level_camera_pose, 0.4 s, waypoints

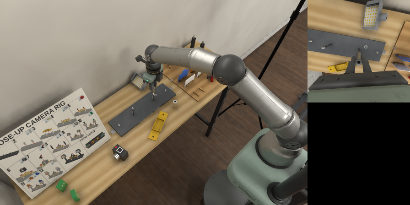R 3 928 757, -1 100 0, 54 0 84, 19. Base. Camera 1060, 1 82 58, 100 -1 0
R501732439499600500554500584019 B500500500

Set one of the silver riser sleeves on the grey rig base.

R501733439499600500554500584010
